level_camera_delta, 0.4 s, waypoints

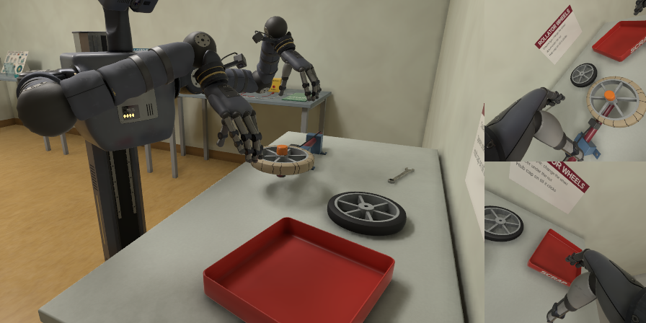R -8 220 682, 0 100 0, 68 0 -73, 96, tips 15 -12 123, 21 106 124, 4 106 125, -13 107 122, -28 104 102. L 167 169 1067, 0 100 0, -68 0 73, 96, tips 15 12 123, 21 -106 124, 4 -106 125, -13 -107 122, -28 -104 102. Base. Camera 434, 0 35 94, 100 0 0

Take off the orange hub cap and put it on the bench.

R501500501500500500500 L500500500500500500500 B500500432
